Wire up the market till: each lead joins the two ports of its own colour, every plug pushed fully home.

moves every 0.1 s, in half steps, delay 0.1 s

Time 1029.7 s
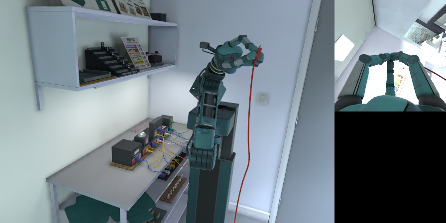C518 R555511419535478409515597482004t500493649i506504650m486508652e530599438

R431498583488520494500
R431498583486520492500
R431500581486520492500
R433500581488522492500
R431500581488522492500
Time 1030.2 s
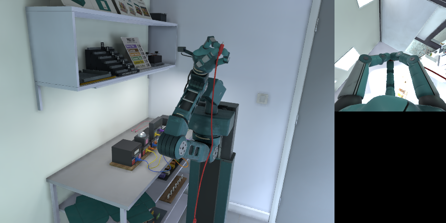C518 R533510444513463408518592465004t500493649i506504650m486508652e497594458

R431500581488524490500
R431500581490524490500
R431498581490524488500
R433498581492526486500
R443498571494524488500
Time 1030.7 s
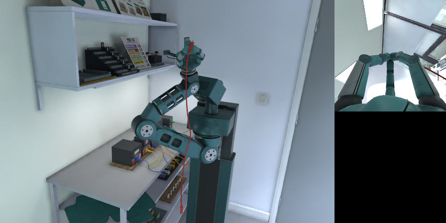C518 R513510466488454412518586452004t500493649i506504650m486508652e473594501

R469498542496514494500
R490500510498506498500
hold
hold
hold
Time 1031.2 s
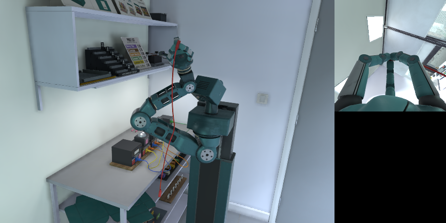C518 R507510474478453415517584449004t500493649i506504650m486508652e472594511

R500498506
hold
R500500500
hold
hold
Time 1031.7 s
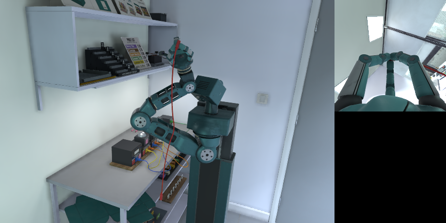C518 R507510474478453415517584449004t500493649i506504650m486508652e472594512

hold
hold
hold
hold
hold
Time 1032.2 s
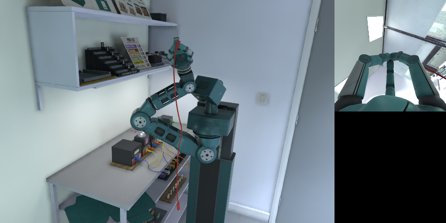C518 R507510474478453415517584449004t500493649i506504650m486508652e472594512

hold
hold
hold
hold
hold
